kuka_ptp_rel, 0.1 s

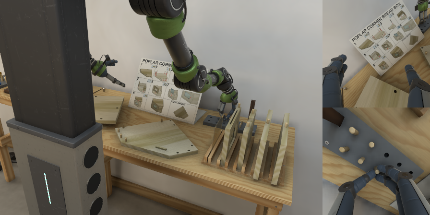R joints 6 33 48 -32 -55 -125, 698 -328 29, 0 1 -100, -66 75 1, 0, tips 0 -9 145, 12 11 147, -12 5 145. L joints 22 -13 126 51 -102 8, 501 206 233, 86 -33 -40, -50 -67 -54, 126, tips 0 75 145, 12 -74 147, -12 -74 147. Torso joints 763. Base. Camera -595 -559 654, 82 39 -42, 44 -90 2

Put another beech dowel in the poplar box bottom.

R: PTP_REL {A1 -0.04, A2 -0.46, A3 1.79, A4 0.45, A5 -1.15, A6 -0.80}
